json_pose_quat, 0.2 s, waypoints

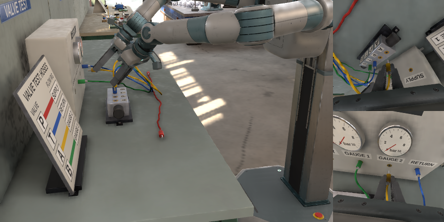R 881 -85 140, 71 -2 -71, -2 -100 1, 14. L 803 148 145, 53 -44 -73, 65 76 2, 15. Base. Camera 805 1400 526, -14 -92 -38, -99 16 -2
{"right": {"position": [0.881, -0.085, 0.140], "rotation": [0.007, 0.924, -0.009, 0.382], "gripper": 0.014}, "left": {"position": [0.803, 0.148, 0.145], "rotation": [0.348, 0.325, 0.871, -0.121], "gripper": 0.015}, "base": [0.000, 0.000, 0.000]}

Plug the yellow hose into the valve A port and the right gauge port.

{"right": {"position": [0.892, -0.085, 0.129], "rotation": [0.001, 0.924, 0.000, 0.384], "gripper": 0.000}, "left": {"position": [0.805, 0.146, 0.129], "rotation": [0.358, 0.318, 0.868, -0.130], "gripper": 0.000}}
